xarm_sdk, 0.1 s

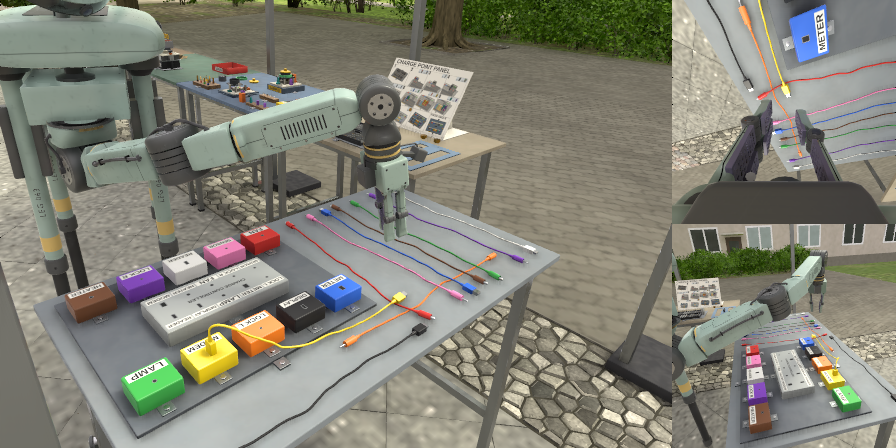R 666 532 196, -2 19 -98, -100 -5 1, 30. Base. Camera 1397 118 628, -82 34 -46, 37 93 3
arm.set_servo_cartesian([665.9, 532.0, 196.1, 179.6, 11.0, -87.3])
arm.set_gripper_position(211)
base.move(0.0, 0.0, 0.0)

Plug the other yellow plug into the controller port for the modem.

arm.set_servo_cartesian([663.7, 557.7, 152.2, 180.2, 8.4, -78.3])
base.move(-0.1, 0.1, 0.0)
